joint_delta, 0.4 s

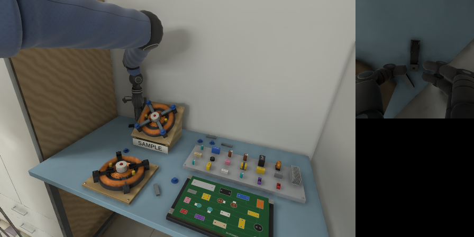R joints 87 -2 -118 57 -66 11 110, 887 86 29, -1 -1 -100, 73 68 -1, 33, tips 0 -28 159, 15 27 160, -15 27 160. Torso joints 850. Base. Camera 87 -697 583, 76 48 -44, 54 -84 1

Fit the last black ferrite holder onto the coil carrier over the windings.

R498499500498501499500499t500500500i500499500m500499500 B500500500
